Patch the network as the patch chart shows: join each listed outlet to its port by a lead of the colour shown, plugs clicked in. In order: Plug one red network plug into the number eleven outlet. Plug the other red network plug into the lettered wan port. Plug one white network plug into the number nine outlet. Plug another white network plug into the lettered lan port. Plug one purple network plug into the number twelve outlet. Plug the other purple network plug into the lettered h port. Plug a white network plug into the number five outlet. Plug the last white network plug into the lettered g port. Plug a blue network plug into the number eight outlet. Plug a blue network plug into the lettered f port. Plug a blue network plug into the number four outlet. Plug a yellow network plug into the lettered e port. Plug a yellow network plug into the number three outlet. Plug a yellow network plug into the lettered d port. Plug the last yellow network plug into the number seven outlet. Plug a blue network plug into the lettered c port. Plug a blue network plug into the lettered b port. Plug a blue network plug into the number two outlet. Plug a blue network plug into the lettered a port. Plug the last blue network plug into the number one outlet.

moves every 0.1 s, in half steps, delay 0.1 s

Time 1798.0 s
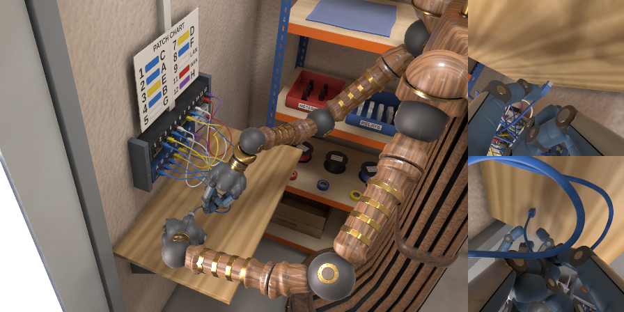C541 R492766486456587478558509419000t500512659i509500678m500475612r491501678e593738574 L474784482502559581468577445000t500467617i523500679m499508649r478500679e569714393

hold
Rt500500501 Lt500499504
L504496502
Rt500499502 Lt500499505
Rt500499502 Lt500499506
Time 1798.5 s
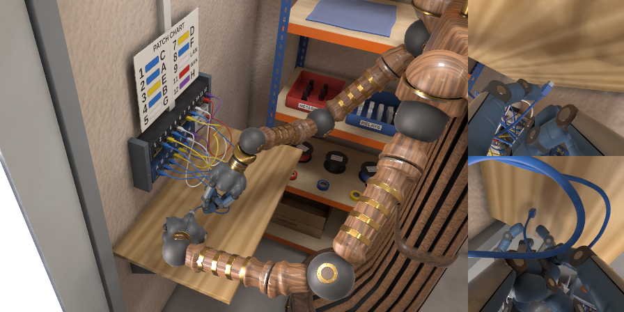C541 R492767486456587478558509419000t500512660i509499678m500475613r491500678e593738574 L474784483502559581468577445000t500467616i523500679m499508648r478500679e569715393

hold
Rt500501498
Rt500502497 Lt500499503
hold
hold
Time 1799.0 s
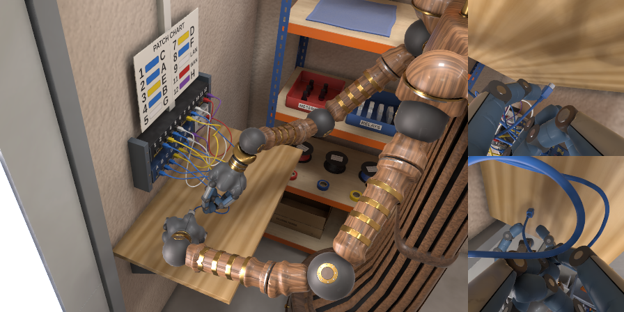C541 R492767486456587478558509419000t500511660i509499678m500475612r491500678e593738574 L474784483502559581468577445000t500467616i523500679m499508649r478500679e569715393

Lt500499504
hold
Lt500499505
Lt500499506
Rt500501500
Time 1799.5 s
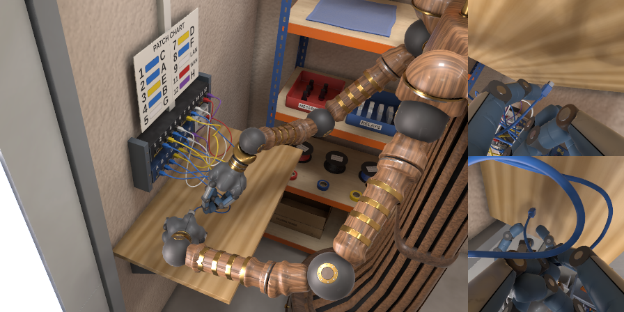C541 R492766486456587478558509419000t500512659i509500678m500475613r491501678e593738574 L474784483502559581468577445000t500467616i523500679m499508648r478500679e569715393

hold
Rt500500501 Lt500499503
Rt500500501 L502498504498498500500
Rt500499502 L505500508
Rt500499502 L507500513498498502500t500499504
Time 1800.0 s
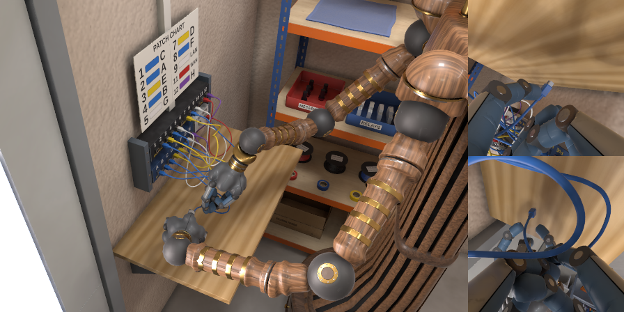C541 R492766486456587478558509419000t500512660i509499678m500475613r491500678e593738574 L474784484501559581469577444000t500467616i523500679m499508649r478500679e569715393

L508500517498496502500
Rt500501498 L508502519498496502500t500499505
Rt500502497 L508502519498496502500t500499506
L506500520
L505500516500498502500
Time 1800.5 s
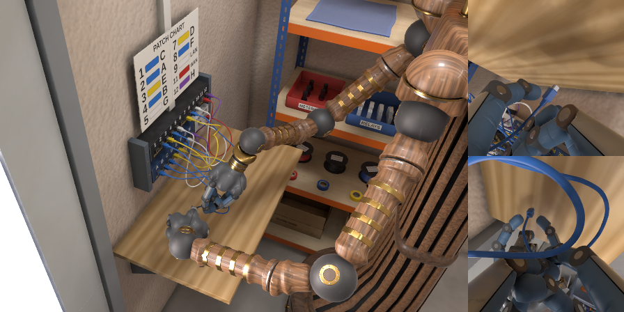C541 R492766486456587478558509419000t500511660i509499678m500475612r491500678e593738574 L475785488497560580469575442000t500467616i523500679m499508649r478500679e570715392

L505500512t500499503
L505498508
hold
Lt500499504
Rt500501500
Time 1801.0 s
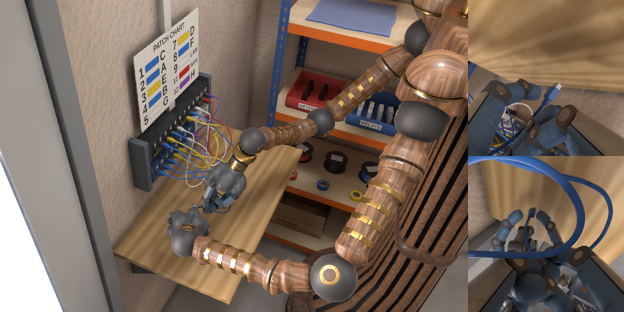C541 R492766486456587478558509419000t500512659i509500678m500475613r491501678e593738574 L476786490497560580469575442000t500467616i523500679m499508648r478500679e571716393

Lt500499505
Rt500500501 Lt500499506i492500500r508500500
Rt500500501
Rt500499502 Li492500499r508500499
Rt500499502 Lt500499504i492500499r508500499
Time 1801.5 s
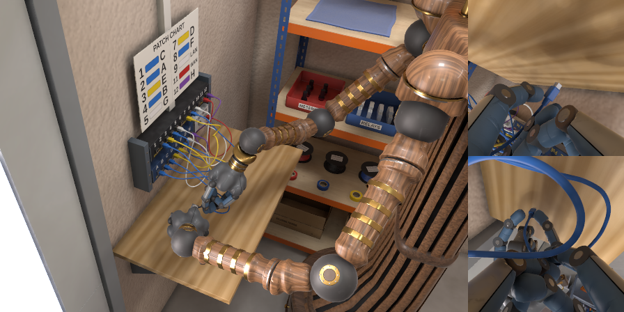C541 R492766486456587478558509419000t500512660i509499678m500475613r491500678e593738574 L476786490497560580469575442000t500467617i517500680m499508649r484500679e571716393

Lt500499503i492500498r508500498
Rt500501498 Lr506500499
Rt500502497 Li490500496r509500497
Lt500499505i488499495r511501496
Li487499494r513501494
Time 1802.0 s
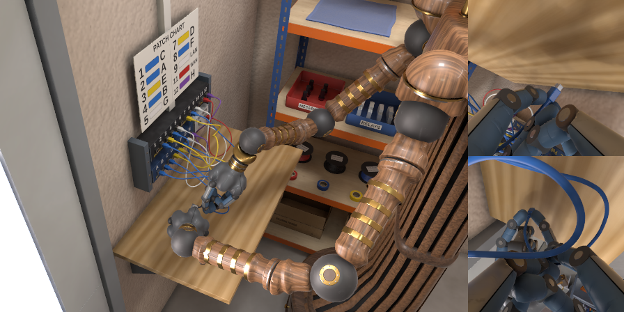C541 R492766486456587478558509419000t500511660i509499678m500475613r491500678e593738574 L476786490497560580469575442000t500467616i512500680m499508648r488500680e571716393

Lt500499506i485499492r516501491
Li484499490r515501491
hold
hold
Rt500510489i508500501r492499501
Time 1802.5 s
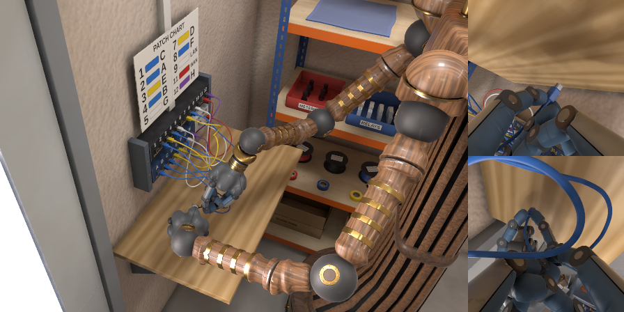C541 R492766486456587478558509419000t500512659i509500678m500475613r491501678e593738574 L476786490497560580469575442000t500467617i511500680m499508649r489500680e571716393

Rt500510490
hold
Ri508500501
Rt500504496i507500500
Rt500504497
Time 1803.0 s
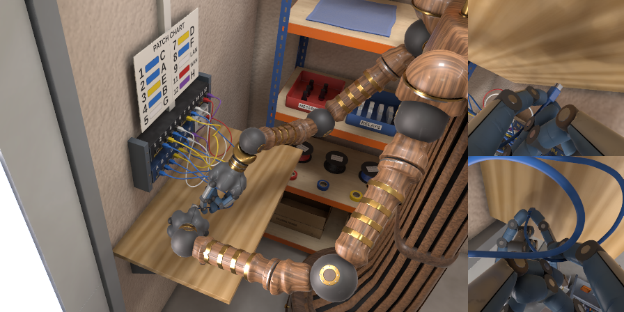C541 R492766486456587478558509419000t500517654i518500679m500476612r483500679e593738574 L476786490497560580469575442000t500467616i511500680m499508649r489500680e571716393

hold
Rt500505493
Rt500505493
Rt500505493
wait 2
R506494499500498502500
R510488499502498502500
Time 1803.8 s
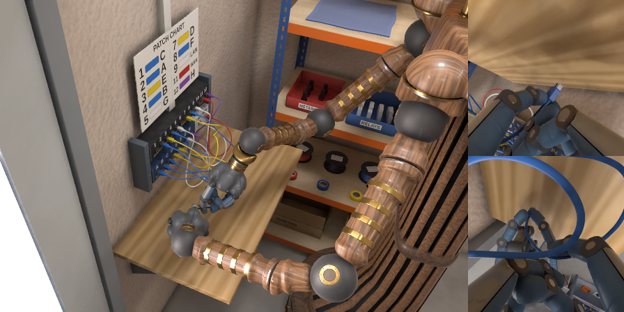C541 R492766486456587478558509419000t500518651i522500679m500476612r483500679e593738574 L476786490497560580469575442000t500467616i511500680m499508649r489500680e571716393

R516480497504498504500t500504497
R520474494507496505500
R524470494511494507500t500504498i500501500
R530466495513494509500
R540466496515492511500t500503498
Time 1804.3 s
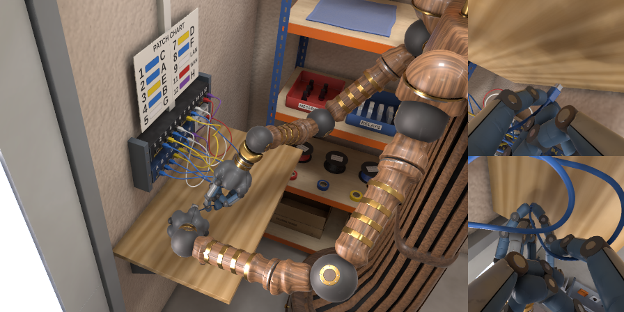C541 R496761485453586481560516422000t500518653i523499679m500476611r483500679e593738573 L476786490497560580469575442000t500467617i512500680m499508649r489500680e571716393

R548468498517492513500
R556472499519492514500t500505494
R565474504522492516500t500505493 Lt500499504i491503494r504505496
R575478511524494518500t500505493 Lt500499505i486507492r503511497
R582480517525496516500 Li482511490
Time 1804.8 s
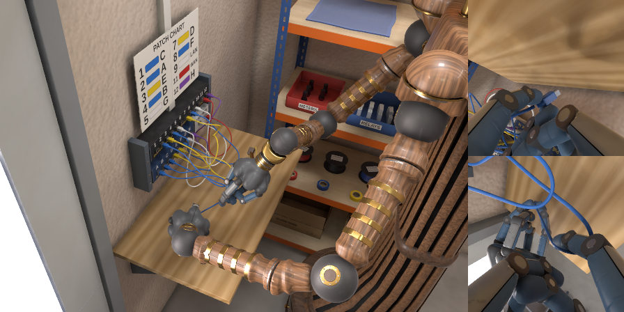C541 R508754485443581490563536431000t500518652i530496683m500477612r483500679e597741574 L477785491497560580469576442000t500467616i518494682m499508649r493494677e571716392

R588488522525496512500 Li484507492r502512498
R581496531525498512500 Lr501500500
R571502530523500510500e535524505 Lt500499504r501495500
R559502527519500508500t500504497 Lt500499503i493500496r502493500
R544500520514500505500
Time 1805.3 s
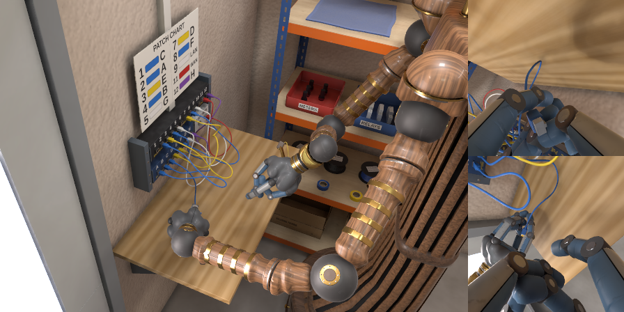C541 R529751492432573504560558445000t500518651i523500679m500476611r483500679e607748577 L476786490497560580469575442000t500467617i505506676m499508649r489505678e571716393

R529500515510500503500t500504498 Lt500499504
R515500509t500503498
Rt500503498 Lt500499505
hold
Rt500505494 Lr504500498
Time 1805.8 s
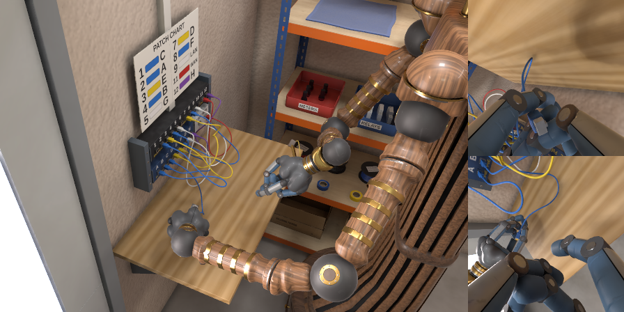C541 R535751495430571509558564450000t500517654i523500679m500476612r483500679e610750578 L476786490497560580469575442000t500467616i503506675m499508649r489500679e570716393

Rt500505493
Rt500505493 Lt500500503
Lt500500502
Lt500501500
L502494498t500500502m501509491
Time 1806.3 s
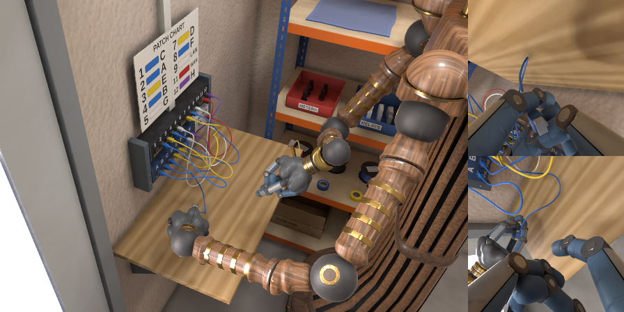C541 R535751495430571509558564450000t500518651i523500679m500476612r483500679e610750578 L476786490497560580469575442000t500468616i503506675m499508648r489500679e570716393

L504490496502502500500t500498504m501509491
Rt500504497 L503484494504502500500t500497505m501509491
L501482490506502499500t500497506
Rt500504498 L501478486508502499500m501509491
L503474486508502499500m501509492
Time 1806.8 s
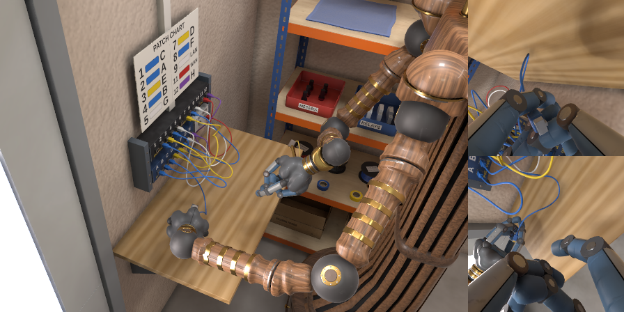C541 R535751495430571509558564450000t500518652i523500679m500476611r483500679e610750578 L476783489498558581469577444000t500467616i503506675m499509647r489500679e571716392

Rt500503498 L503472486508502499500m501509492
L503472486508502497500t500499504m501509492
Rt500505494 L503474484508502497500t500499503
Rt500505493 L506472481508502499500
Rt500505493 L508472481506502499500
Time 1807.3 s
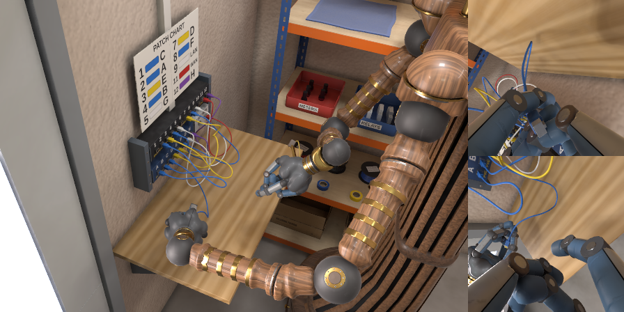C541 R535751495430571509558564450000t500517654i523500679m500477612r483500679e610750578 L476776484500552586469582451000t500467616i503506675m499508649r489500679e572716391

L510470479506502499500t500499504
L510470479506502499500t500499505
L510470479506502499500t500499506
L510468479506502499500
Rt500504497 L510468479506502499500
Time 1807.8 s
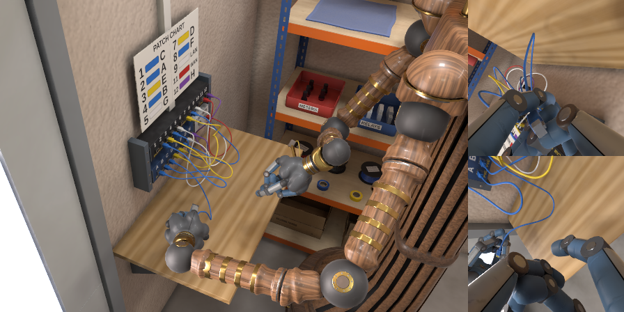C541 R535751495430571509558564450000t500518651i523500679m500476611r483500679e610750578 L478768478501547589469584456000t500467616i503506675m499508648r489500679e576714388

L510470479506502499500t500499503
Rt500504498 L510472479506502497500
Rt500503498 L510474481504502498500e502502500
Rt500503498 L509478485504502500500t500499504e502502500
L507484491e498498500
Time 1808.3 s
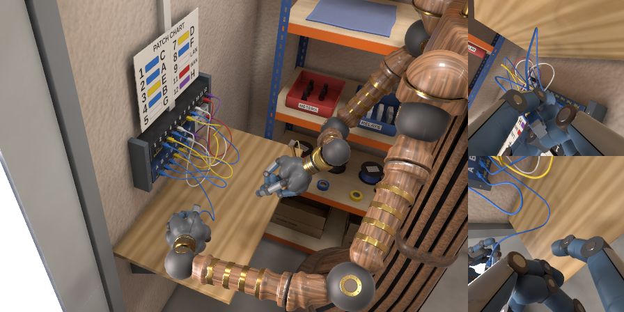C541 R535751495430571509558564450000t500517653i523500679m500476611r483500679e610750578 L480761473503542591470587461000t500467616i503506675m499508648r489500679e578713385

Rt500505494 L505490493502502500500t500498505
Rt500505493 Lt500498506
Rt500505493 Lt500499506
hold
Lt500499503m501509491
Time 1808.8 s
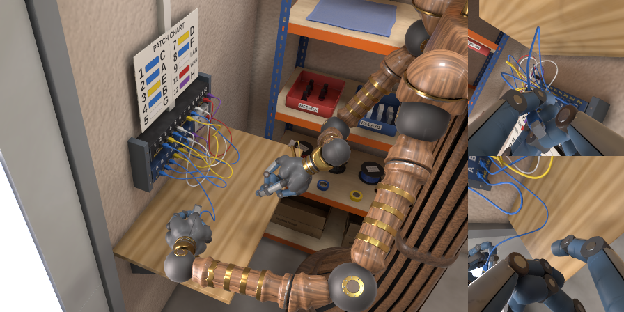C541 R535751495430571509558564450000t500518651i523500679m500476611r483500679e610750578 L481758471504540591469588463000t500467617i503506675m499508649r489500679e579713385

hold
Ri504500500r492500500 Lt500499503
Rt500504497 Lt500499504
Ri504500500r492500500 Lt500499505
Rt500504498r494500500
Rt500503498 Lt500499506
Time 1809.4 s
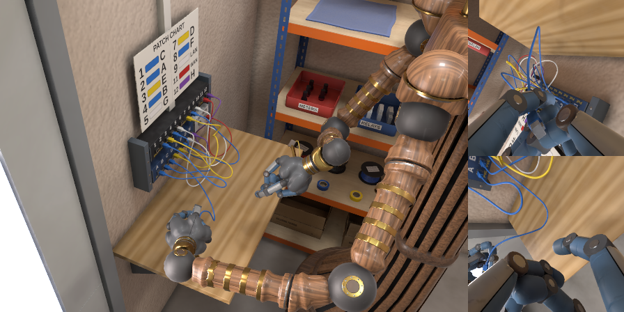C541 R535751495430571509558564450000t500518652i526500679m500476611r476500679e610750578 L481758471504540591469588463000t500467616i503506675m500508648r489500679e579713385

Rt500503498
hold
Rt500505494 Lt500499504
Rt500505493 Lt500499503
Rt500505493
Lt500499504
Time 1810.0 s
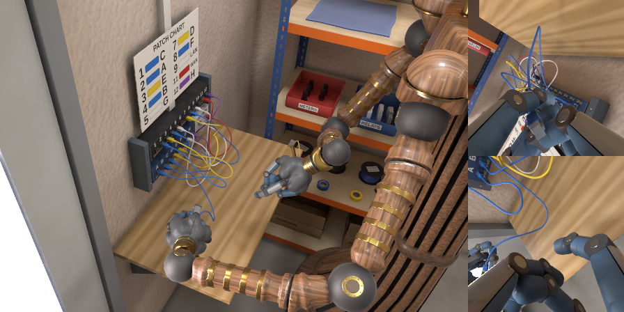C541 R535751495430571509558564450000t500518651i527500679m500477611r473500679e610750578 L481758471504540591469588463000t500467616i503506675m500508648r489500679e579713385

Lt500499505
hold
R502500502 Lt500499506
R496502500504496502500t500504497
R490506499508492503500
R482510498512486505500t500504498 Lt500499504
R473512494515480507500t500503498 Lt500500503
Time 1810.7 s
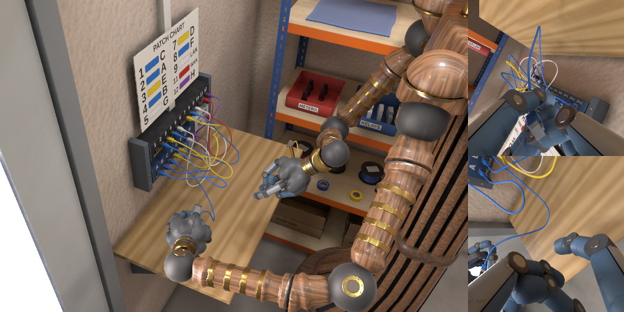C541 R534752495429570510559566453000t500518652i527500679m500476611r473500679e610749578 L481758471504540591469588463000t500467617i503506675m500507648r489500679e579713385

R467516493519478506500t500503498
R465520489523474508500t500503498 Lt500499504
R461518489523474508500t500504497
R461518491523474508500t500505494 Lt500499505m500509492
R461520491523474508500t500505493 Lt500499506
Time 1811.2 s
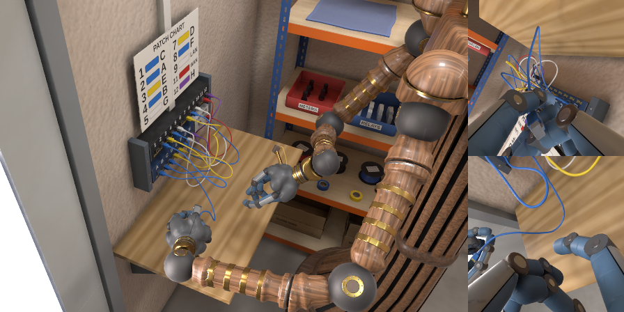C541 R524757492423563507561577481000t500516655i527500679m500477612r473500679e605746583 L481758471504540591469588463000t500467616i503506675m500508648r489500679e579713385

R461520491523474510500t500505493
R463518489523474510500
R463518489523474510500 Lt500499503
R461518489523476510500
R461518491523478508500t500504497
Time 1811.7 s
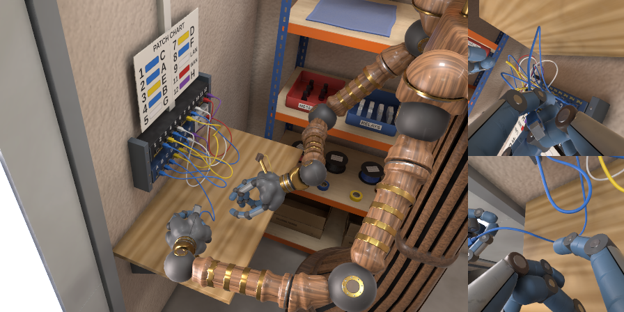C541 R512763489417555501555582514000t500518651i527500679m500476611r473500679e597741588 L481758471504540591469588463000t500467616i503506675m499508649r489500679e579713385

R463518493519482506500 Lt500499504
R465516495512486505500t500503497
R471516495508490503500t500503497 Lt500499505
R472516498504494504500t500503498 Lt500499506
R474516500t500504497
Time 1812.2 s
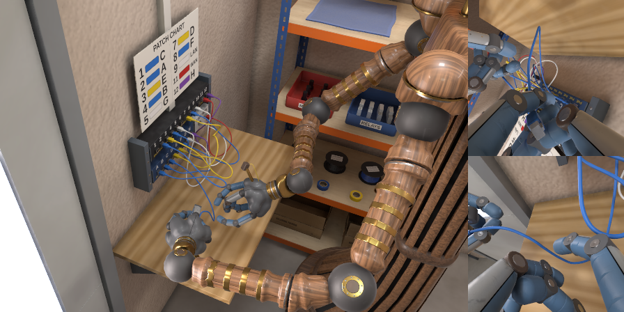C541 R501768486414550497546581535000t500517653i527500679m500476611r473500679e591735589 L481758471504540591469588463000t500467616i503506675m499508648r489500679e579713385

R474514500t500505494
R478512500 Lt500499503
R482510502
R488506501
R494502501 Lt500499504
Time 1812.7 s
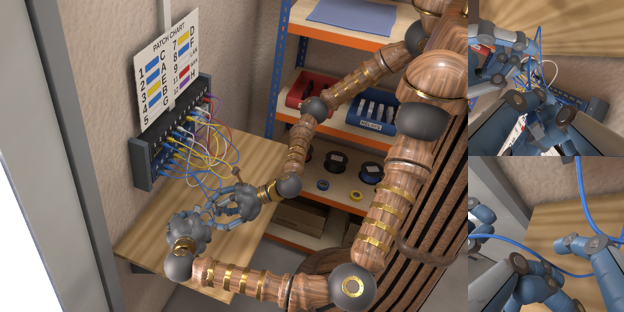C541 R494772486413550497545582536000t500518651i527500679m500476611r473500679e589734587 L481758471504540591469588463000t500467616i503506675m499508648r489500679e579713385

hold
Rt500504497 Lt500498505
Lt500498506
Rt500503497 Lt500499506
Rt500503498
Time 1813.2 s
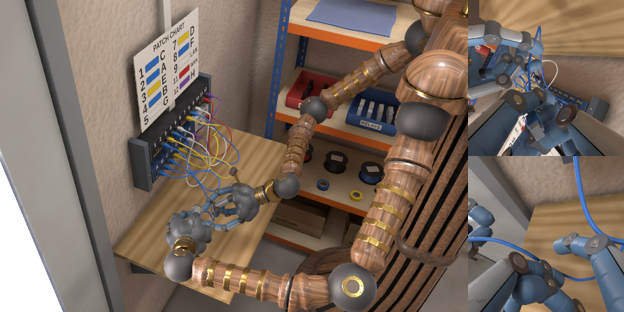C541 R492773486413550496545582536000t500518653i527500679m500476611r473500679e589733587 L481758471504540591469588463000t500467616i503506675m499508649r489500679e579713385

Rt500503498 Lt500499503m501509491
Rt500504497i492500500r508500500
Rt500505494 Lt500499503
Rt500505493i492500500r508500500 Lt500499504
Ri492500500r508500500 Lt500499505
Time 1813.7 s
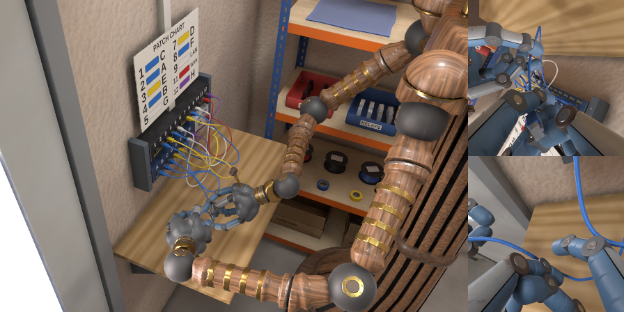C541 R492773486413550496545582536000t500517654i522500679m500477611r477500679e589733587 L481758471504540591469588463000t500467616i503506675m500508648r489500679e579713385

Ri492500499r508500499
Ri492500499r508500499 Lt500499506
Ri492500498r509500498
hold
Rt500504497 Lt500499503
